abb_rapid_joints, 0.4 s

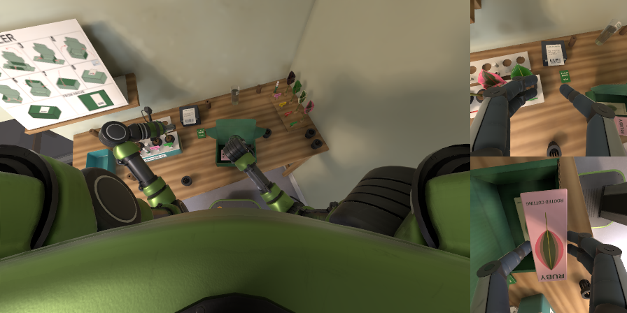R joints -41 -7 112 -26 -75 -139, 404 -1 128, 0 0 -100, -100 0 0, 50, tips 0 -33 145, 12 34 147, -12 34 147. L joints 34 -5 130 58 -107 69, 481 320 291, 64 0 -77, 0 -100 0, 34, tips 0 26 145, 12 -25 147, -12 -25 146. Torso joints 710. Base. Head 0 69. Camera 89 1 910, 36 0 -93, 0 -100 0
T_ROB_R: MoveAbsJ [-41.1,-6.9,112.5,-26.1,-74.7,-138.8], vmax, fine, tool0;
T_ROB_R: g_MoveTo 49.8;
T_ROB_R: Set_thumb [0.0,-33.2,145.1];
T_ROB_R: Set_index [11.5,33.7,146.5];
T_ROB_R: Set_middle [-11.5,33.7,146.6];
T_ROB_L: MoveAbsJ [33.5,-4.8,130.3,57.7,-107.4,69.0], vmax, fine, tool0;
T_ROB_L: g_MoveTo 34.2;
T_ROB_L: Set_thumb [0.0,26.1,145.1];
T_ROB_L: Set_index [11.5,-25.3,146.8];
T_ROB_L: Set_middle [-11.5,-25.2,146.4];
Set_torso [710.3];
Set_base [0.0,0.0,0.0];
Set_head [-0.1,68.7];

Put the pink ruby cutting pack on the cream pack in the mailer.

T_ROB_R: MoveAbsJ [-39.3,-4.0,109.7,-24.9,-73.9,-140.9], vmax, fine, tool0;
T_ROB_R: g_MoveTo 34.9;
T_ROB_R: Set_thumb [0.0,-25.3,143.7];
T_ROB_R: Set_index [11.5,26.1,145.5];
T_ROB_R: Set_middle [-11.5,26.3,145.5];
T_ROB_L: MoveAbsJ [33.5,-4.8,130.2,57.7,-107.4,68.9], vmax, fine, tool0;
T_ROB_L: Set_index [11.5,-25.4,146.8];
T_ROB_L: Set_middle [-11.5,-25.3,146.3];
